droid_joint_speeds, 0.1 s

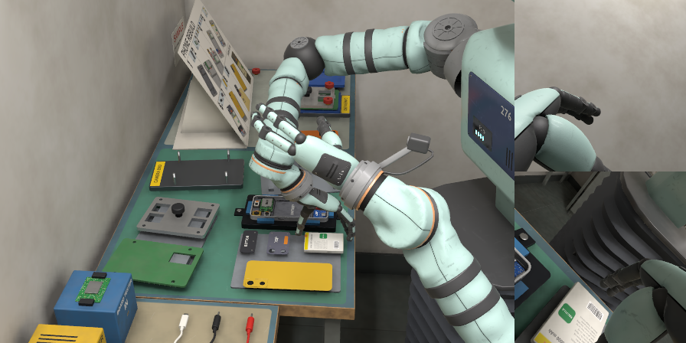R joints 72 52 -80 102 143 -95 -74, 351 -138 41, 0 0 -100, -95 32 0, 81, tips 13 -11 103, 18 89 104, 4 89 106. L joints 36 43 -4 126 59 -28 97, 483 128 452, 16 -97 17, -89 -22 -39, 81, tips 13 10 103, 18 -89 104, 3 -89 105. Torso joints 255. Base. Camera 684 901 872, -16 -83 -53, -98 22 -4

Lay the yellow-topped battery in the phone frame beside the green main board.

[-0.10, -0.07, -0.01, -0.09, -0.11, 0.04, -0.07, 0.00, 0.000, 0.000, 0.000, 0.000, 0.000, 0.000, 0.000, 0.000, 0.000, 0.00, 0.00, 0.00, 0.00, 0.00, 0.00, 0.00, 0.00, 0.000, 0.000, 0.000, 0.000, 0.000, 0.000, 0.000, 0.000, 0.000, 0.000, 0.000, 0.000, 0.00]
